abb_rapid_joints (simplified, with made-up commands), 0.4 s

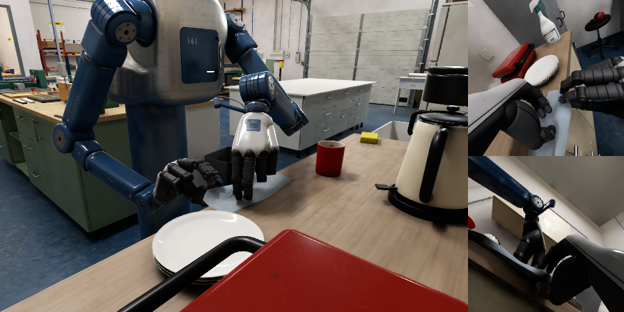R joints -35 13 -4 112 18 47 -11, 500 -276 15, 100 0 -9, 9 0 100, 33, tips 21 40 177, 33 93 178, 9 94 178, -14 57 94, -30 55 84. L joints 41 8 -63 108 31 -80 21, 562 -218 21, 1 -1 -100, -57 82 -1, 29, tips 21 -42 176, 33 -93 177, 9 -91 177, -14 -57 91, -30 -56 81. Torso joints 451. Camera 989 -747 344, -62 71 -32, 75 66 0
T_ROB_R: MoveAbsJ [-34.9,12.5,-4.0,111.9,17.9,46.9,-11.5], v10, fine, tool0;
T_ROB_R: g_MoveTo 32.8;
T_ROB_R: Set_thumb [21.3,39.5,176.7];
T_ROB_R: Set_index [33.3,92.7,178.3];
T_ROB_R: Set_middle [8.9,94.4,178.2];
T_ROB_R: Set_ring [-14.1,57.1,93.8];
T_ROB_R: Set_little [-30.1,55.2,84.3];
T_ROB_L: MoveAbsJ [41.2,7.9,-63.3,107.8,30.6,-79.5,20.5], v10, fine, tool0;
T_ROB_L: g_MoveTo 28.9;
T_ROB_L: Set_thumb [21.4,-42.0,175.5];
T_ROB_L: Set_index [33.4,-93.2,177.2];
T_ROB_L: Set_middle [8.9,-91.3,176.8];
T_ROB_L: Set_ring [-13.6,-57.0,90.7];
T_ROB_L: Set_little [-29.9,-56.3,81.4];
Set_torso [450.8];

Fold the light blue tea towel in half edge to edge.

T_ROB_R: MoveAbsJ [-34.8,12.6,-4.4,112.8,19.7,45.8,-13.6], v20, fine, tool0;
T_ROB_R: g_MoveTo 17.9;
T_ROB_R: Set_thumb [21.4,46.4,176.7];
T_ROB_R: Set_index [33.3,83.1,178.4];
T_ROB_R: Set_middle [8.8,84.8,178.2];
T_ROB_R: Set_ring [-14.2,57.1,94.1];
T_ROB_R: Set_little [-29.7,55.3,84.3];
T_ROB_L: MoveAbsJ [41.0,8.0,-63.5,107.6,30.4,-79.4,20.4], v10, fine, tool0;
T_ROB_L: g_MoveTo 27.4;
T_ROB_L: Set_thumb [21.7,-43.6,175.3];
T_ROB_L: Set_index [33.0,-92.4,177.8];
T_ROB_L: Set_middle [8.9,-91.2,177.6];
T_ROB_L: Set_ring [-14.1,-57.5,84.3];
T_ROB_L: Set_little [-29.7,-57.4,76.4];
